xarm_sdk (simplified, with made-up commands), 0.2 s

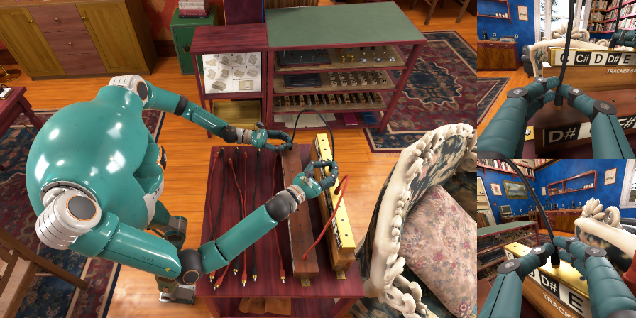R 706 44 176, 76 64 4, 65 -76 -2, 1, tips 0 -12 145, 12 3 146, -12 9 146. L 592 231 92, 98 -20 -2, -20 -98 1, 2, tips 0 13 145, 12 -4 147, -12 -8 147. Base. Camera 474 -530 888, -7 65 -76, 100 4 -6
right.set_servo_cartesian([705.8, 43.8, 175.8, -35.4, -87.5, -104.4])
right.set_gripper_position(7)
right.move_thumb(0.0, -11.7, 144.9)
right.move_index(11.5, 3.4, 146.4)
right.move_middle(-11.5, 9.5, 146.1)
left.set_servo_cartesian([591.7, 231.1, 92.3, 157.8, -88.9, 10.5])
left.set_gripper_position(13)
left.move_thumb(0.0, 13.0, 145.0)
left.move_index(11.5, -3.8, 146.7)
left.move_middle(-11.5, -8.3, 146.7)
base.move(0.0, 0.0, 0.0)

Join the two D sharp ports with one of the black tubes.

right.set_servo_cartesian([706.8, 43.6, 174.8, -38.0, -87.6, -101.8])
right.set_gripper_position(0)
right.move_thumb(0.0, -1.7, 139.9)
right.move_index(11.5, -0.6, 142.4)
right.move_middle(-11.5, 3.5, 143.1)
left.set_servo_cartesian([594.6, 230.4, 85.2, 162.1, -88.4, 6.4])
left.set_gripper_position(0)
left.move_thumb(0.0, -7.7, 134.7)
left.move_index(11.5, 13.2, 137.6)
left.move_middle(-11.5, 9.1, 138.3)
base.move(0.1, 0.0, 0.0)
